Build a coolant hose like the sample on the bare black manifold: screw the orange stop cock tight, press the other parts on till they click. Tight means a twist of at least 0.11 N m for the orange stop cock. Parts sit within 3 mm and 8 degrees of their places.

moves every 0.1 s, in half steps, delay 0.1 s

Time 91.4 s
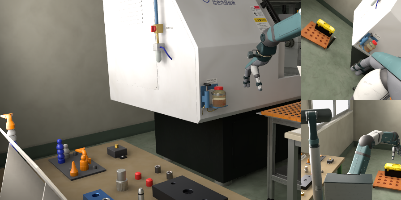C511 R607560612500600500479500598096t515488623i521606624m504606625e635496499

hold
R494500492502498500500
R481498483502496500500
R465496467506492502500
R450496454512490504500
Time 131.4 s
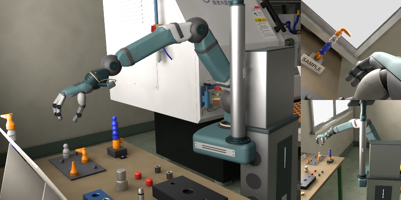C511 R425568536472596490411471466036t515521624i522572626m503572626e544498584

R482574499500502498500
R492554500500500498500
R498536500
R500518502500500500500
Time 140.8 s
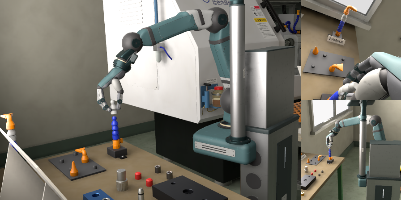C511 R465560540516597483402514489015t516531624i522560625m504561626e564489591

R502500498510478510500t502522493i498485494
R504502498508478508500
R504510498506486506500
R500518498
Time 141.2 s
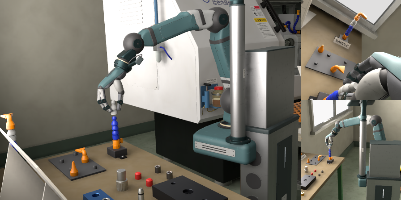C511 R465560540512599492404509474015t516530624i522560625m504561626e565489591

R500520500500500500500
R500518500
R500518500
R500518500
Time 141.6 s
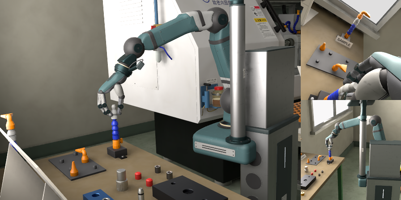C511 R465565540511599492404509474015t516530624i522560625m504561626e564489590

R500520500
R502526500t503525490i498484493m500490495
R502528502t503528489i498483493m500489496
R502526504t502531486i498482492m500489495
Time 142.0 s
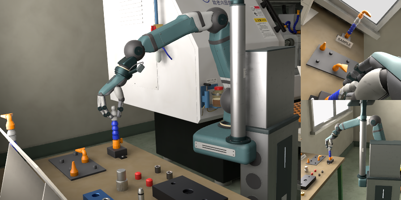C511 R465566539510599492404508473013t517531624i522557624m504560624e564489590

R502526504m501489496
R502524504
R502516504
R502506504
R502498504
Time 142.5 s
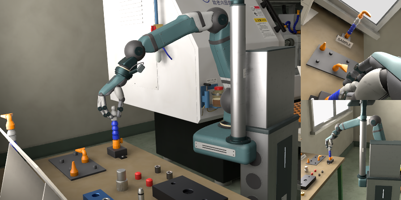C511 R465566539510599492404508473013t516531624i522557624m504561625e564489590

R502490504
R502490504
hold
hold
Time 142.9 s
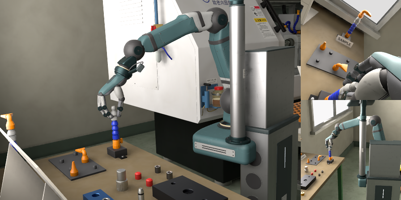C511 R465566540511599492404509473013t516531624i522557624m504561625e564489590

Rt501516495i499491497m500494498
R502492502t499500500i500499500m500499500
Rt500498500i500502500m500502500
Rt500497500i500504500m500504500
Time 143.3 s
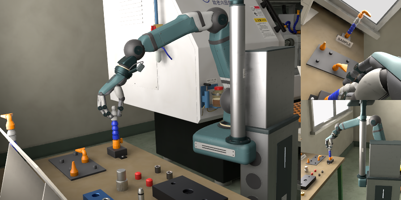C511 R465565540511599492404509473016t517529624i523559625m503562626e564489590

R500494502t500491500i500510500m500510500
R500492500t499491500i499511500m501509500
R500482500t499495500i498509500
R500468500t499499500i499504500
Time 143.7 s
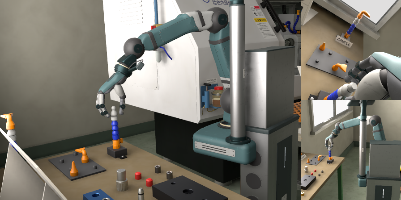C511 R465563540512599492404509474036t516521624i522571625m504572626e564489591

R500444500502498500500
R498422498
R490406492504496498500
R480408485504494496500t500501500
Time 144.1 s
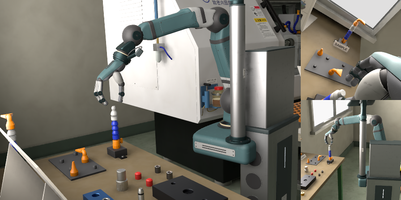C511 R464548539512599494405510472036t515521624i522572625m504573626e565489591

R457452469506492496500
R441506456506490498500
R439556454506488498500
R447582460506488498500
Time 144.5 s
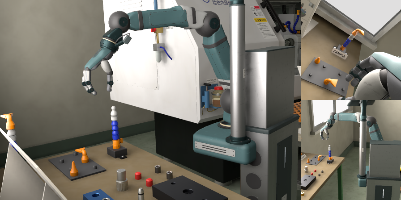C511 R455544533515599499407513467035t516522624i522572625m504573626e555493586

R457594467506490498500
R461598469506490498500
R463600471506490498500
R467598475504492500500
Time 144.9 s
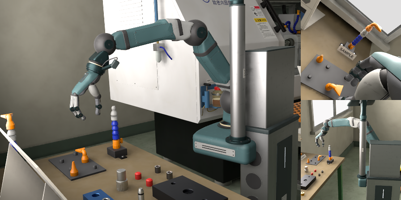C511 R444567525517598506410518459035t516522624i522572625m504573626e539503577

R473590479504494500500
R480576485502494500500
R486556488
R494536494500498500500
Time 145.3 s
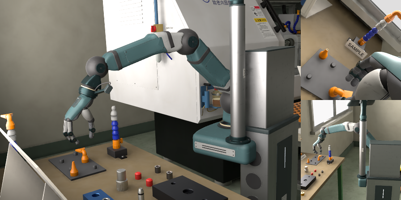C511 R440583522518598508412520456035t516522624i522572625m504573626e532509573

R500516498
R500506500
hold
hold
R500512500500498502500
